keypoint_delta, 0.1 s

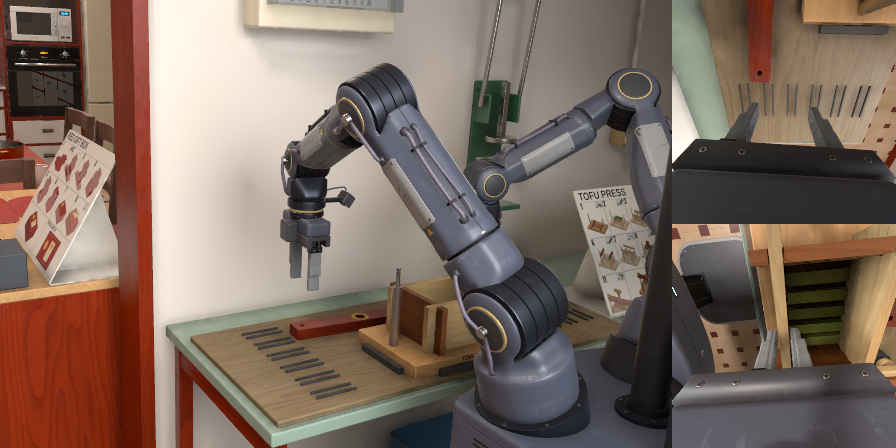R 279 472 1298, 0 100 0, -53 0 85, 16. L -39 449 1305, 0 100 0, 47 0 -88, 64. Base. Camera 1402, 1 25 97, 100 -5 0

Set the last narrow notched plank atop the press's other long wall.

R500501500503500496497500505 L500500500 B500500500
